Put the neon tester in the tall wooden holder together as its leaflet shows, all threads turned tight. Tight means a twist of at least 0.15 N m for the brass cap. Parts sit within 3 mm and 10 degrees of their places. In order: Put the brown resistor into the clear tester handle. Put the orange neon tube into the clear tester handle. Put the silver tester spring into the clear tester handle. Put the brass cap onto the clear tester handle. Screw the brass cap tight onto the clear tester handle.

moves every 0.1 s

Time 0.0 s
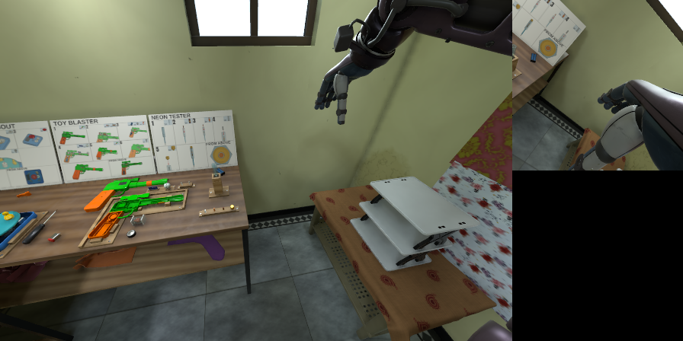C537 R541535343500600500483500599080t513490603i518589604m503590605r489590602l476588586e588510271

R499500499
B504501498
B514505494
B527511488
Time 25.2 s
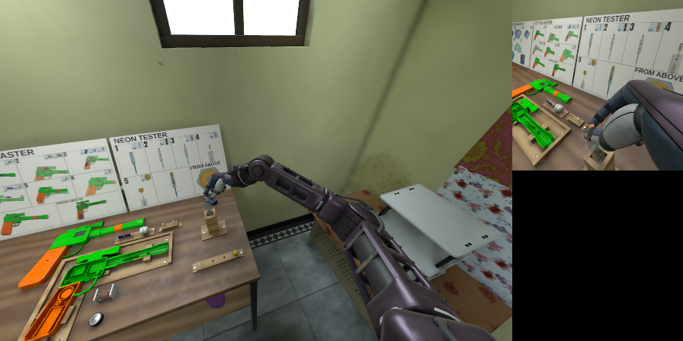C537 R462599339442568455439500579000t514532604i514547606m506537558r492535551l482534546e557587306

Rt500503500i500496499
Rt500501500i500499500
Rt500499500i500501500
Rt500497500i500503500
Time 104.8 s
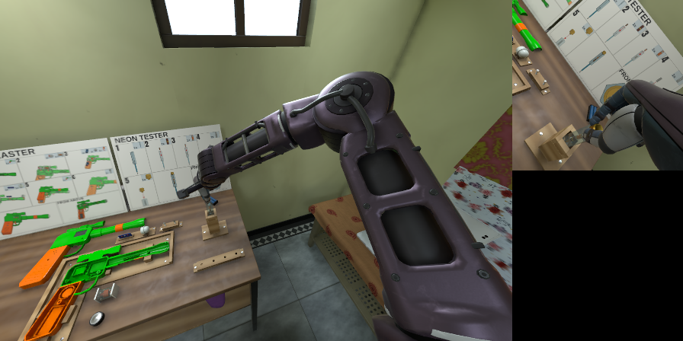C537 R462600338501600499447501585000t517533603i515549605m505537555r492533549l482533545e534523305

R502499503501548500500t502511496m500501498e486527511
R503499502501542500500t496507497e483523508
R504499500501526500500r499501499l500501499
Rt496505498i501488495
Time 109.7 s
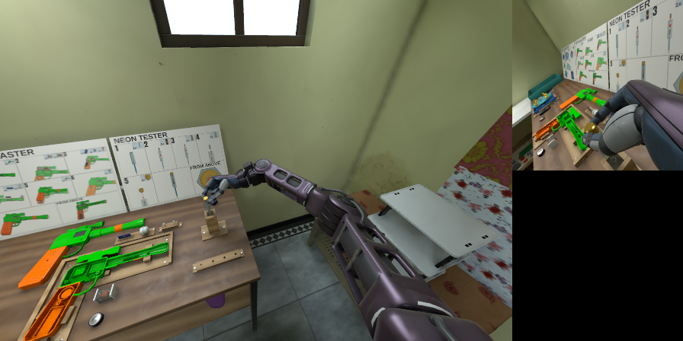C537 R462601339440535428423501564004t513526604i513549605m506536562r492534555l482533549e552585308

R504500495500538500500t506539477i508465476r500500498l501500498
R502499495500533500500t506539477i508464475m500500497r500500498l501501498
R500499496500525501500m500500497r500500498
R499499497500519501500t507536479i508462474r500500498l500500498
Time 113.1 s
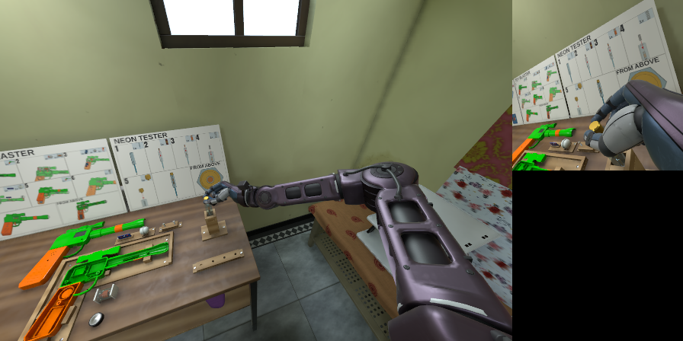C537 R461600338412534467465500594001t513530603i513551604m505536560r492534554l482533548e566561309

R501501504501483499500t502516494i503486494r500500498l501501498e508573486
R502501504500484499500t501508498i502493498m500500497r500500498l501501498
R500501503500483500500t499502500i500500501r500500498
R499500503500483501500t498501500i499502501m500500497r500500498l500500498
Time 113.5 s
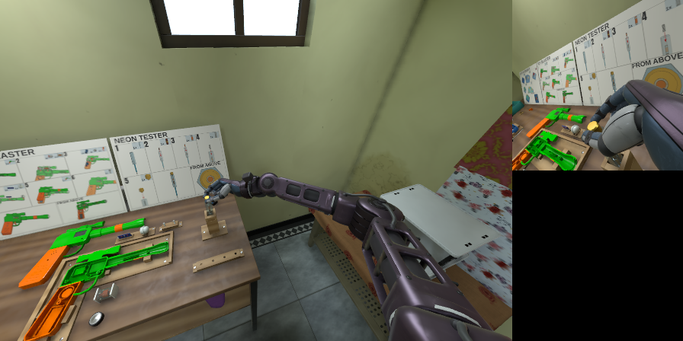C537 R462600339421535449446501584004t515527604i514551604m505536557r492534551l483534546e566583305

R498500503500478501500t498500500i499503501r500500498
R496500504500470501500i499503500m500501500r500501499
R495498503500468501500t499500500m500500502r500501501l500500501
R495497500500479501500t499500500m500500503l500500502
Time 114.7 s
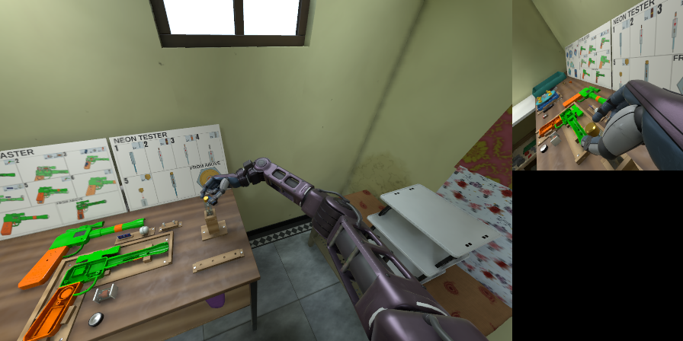C537 R462600339446534423418500557011t512523604i513557605m506537562r492533555l482533550e546586308

hold
R499500499
hold
Rt500503500i499499500
R500500499t500504500i500497500
Rt500504500
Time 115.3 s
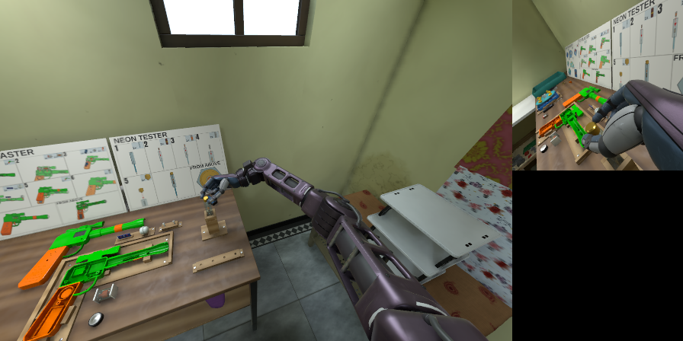C537 R462600339446534423418500557008t513525604i513555605m506537562r492533555l482533550e546586308

Rt500504500i500497500
Rt500504500i500497500
R500501499500512500500t500502500
R502501497500526500500t500503499
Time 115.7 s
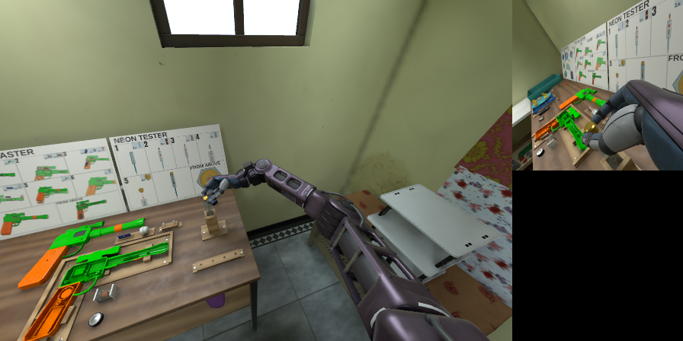C537 R462601339440535428423500564006t513526605i513552605m506537562r492533555l482533550e549586308

R504501495500537499500t502520493i503483494m500500498r500501499l500500498e558506484
R503499494500534500500t504533483i506471484m500500497r500500497
R501498495500524501500t504538478i507466478l501500498
R499499498500515501500t504536478i507466478m500500497r500500498l501500498
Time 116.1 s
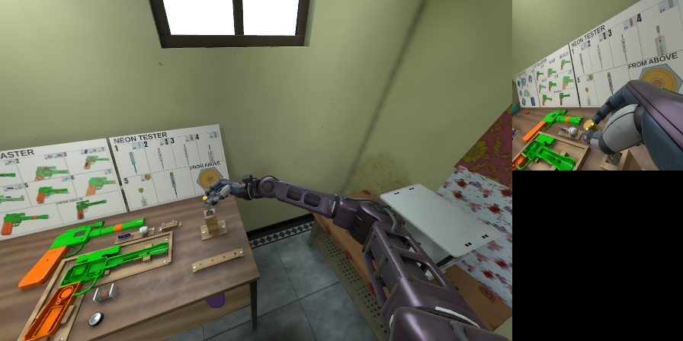C537 R462601339417535456453501588001t513530604i513551605m506537560r492534553l482533548e566585304

R499499498500511501500t505536478i508465477r500500498e509477504
R496499493500508501500m500500497r500500498l500500498e505502497
R497499495500509500500r499500498l500500498e502531487
R498500498500511500500e499543483
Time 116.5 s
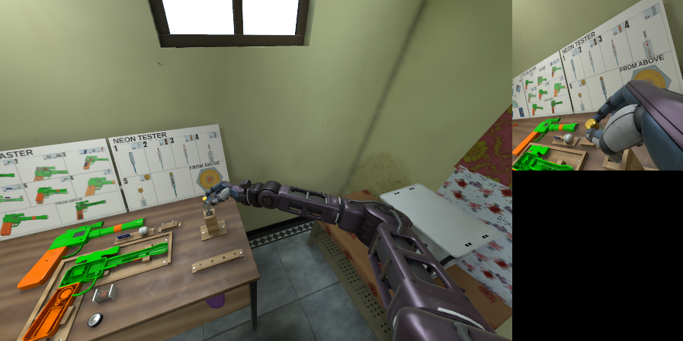C537 R462600337412534466464501593000t512532603i513553605m506537557r492534550l482533546e569585302

R499500500501513500500t507532481i509462475m500500497r500500498l500500498
R498500500501512500500
R498500500500511500500e492531485
R498500500500511500500
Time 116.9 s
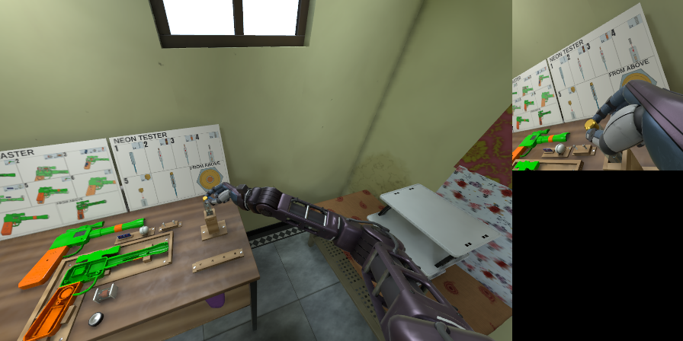C537 R462600338408534479478500597000t512532603i513553605m506537554r492534549l482533544e568597297

R498500500500512500500m500501499r500501499l500501499e487530484
R497500500500512500500e485530484
R498500500500509500500
R498500501
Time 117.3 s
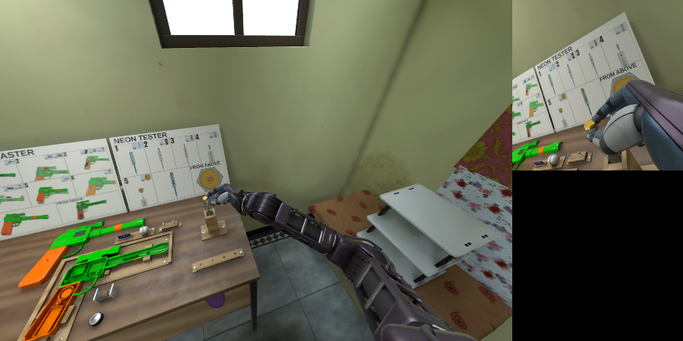C537 R463600338406534491490500599000t511533603i513552605m506538553r492534548l482534543e564607292

Rr499501499l500501499
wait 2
Rt505522490i505475488
Rt501506498i501494498
Rt500499500i500502500
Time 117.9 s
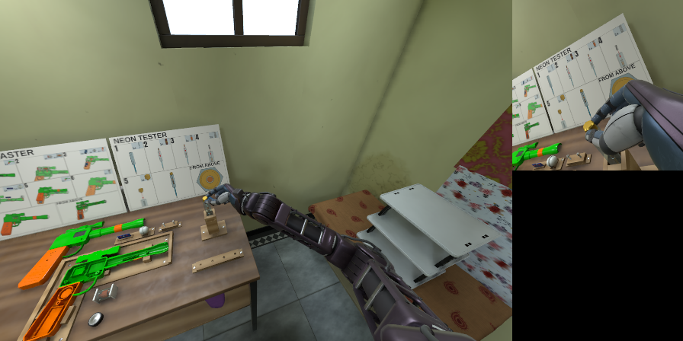C537 R463600338406534491490500600001t511531603i513552605m506538553r491535547l482535543e563608291

Rt500497500i500504500
Rt501497500i500503500
Ri500502500
Rt501499500
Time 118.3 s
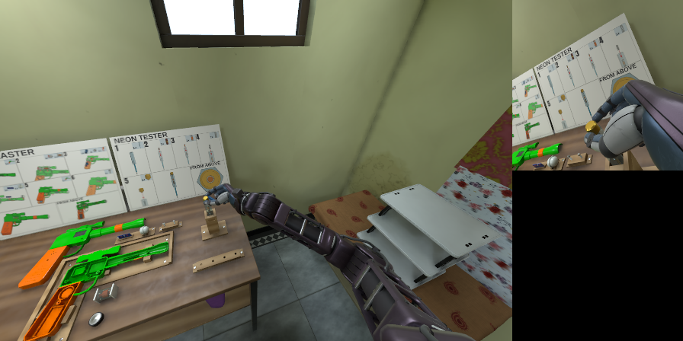C537 R462600338406534491491500600007t511527603i513556605m506538553r491535547l482535543e563608291

Ri500498500
hold
Rt500500499
hold
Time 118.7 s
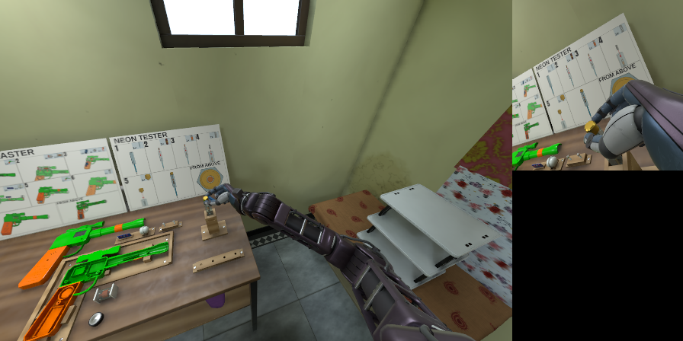C537 R463600338406534491491500600006t511527603i513554605m506538553r491535547l482535543e563608291

hold
hold
hold
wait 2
R500500500
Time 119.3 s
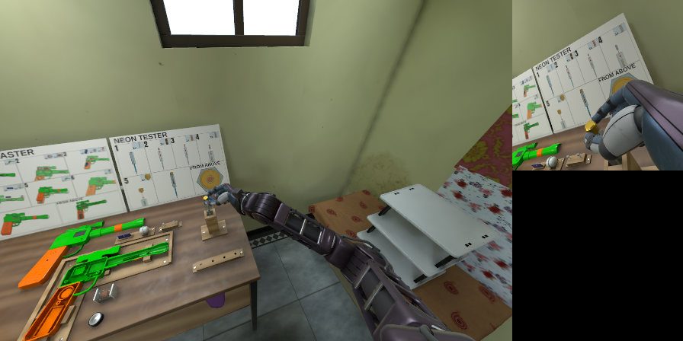C537 R463600338406534491491500600007t511527602i513554605m506538553r491535547l482535543e563608291

hold
hold
Rt500501501
hold
hold
Rt500501500
hold
Rt500501499
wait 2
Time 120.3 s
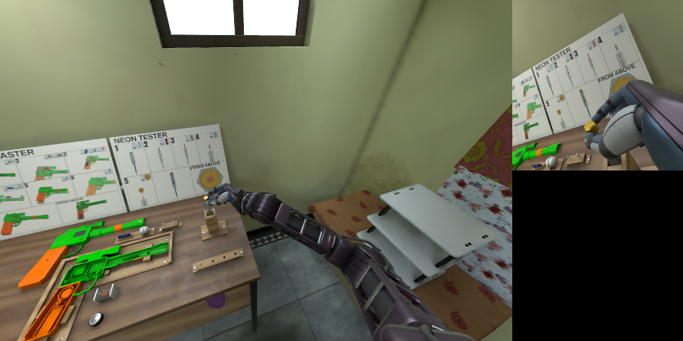C537 R463600339406534491491500600006t511527603i513554605m506538553r491535547l482535543e563608291

R503496500501497496500t500493500i500504500m500499503r501499502l500499502
R508491501501494493500t501490501i500506500m500499506r500499505l501498503
R518482502502493490500t501491502i500506501m500499506r500499504l501498505
R527476502502492490500m499500505l500499503
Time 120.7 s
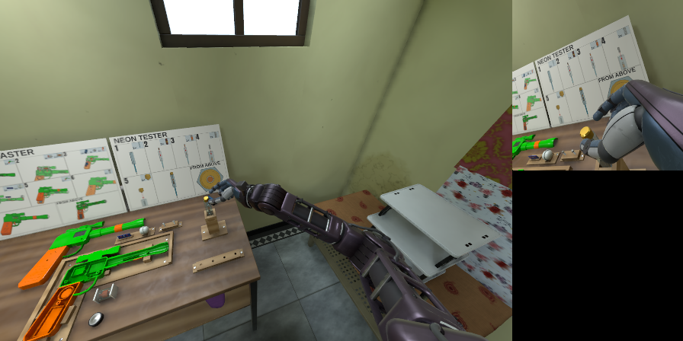C537 R467596339411542486484499599018t512518604i513560605m506536559r492534551l482533546e568601295

R534472503502492490500t501499501m499500504r500500502
R537472503501492490500l500500501
R533475503502492490500r500500502l501500501
R526479502502492490500r500500502l501500501
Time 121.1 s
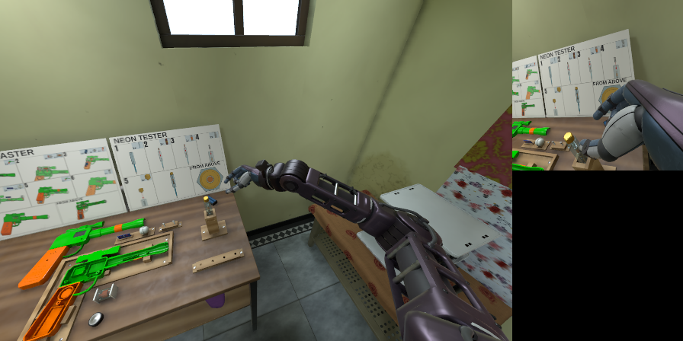C537 R481587340419554479474499597018t513518605i513561606m505536562r492534553l482533548e579586297

R515487501501494494500l500500501
R506494500500497497500r500500502l500500502
hold
hold
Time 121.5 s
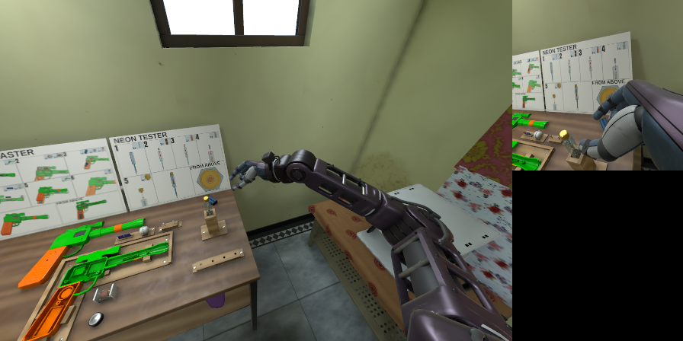C537 R484585341422557476470500596018t513518605i513561606m505536562r492534555l482533550e581581297

hold
hold
hold
hold
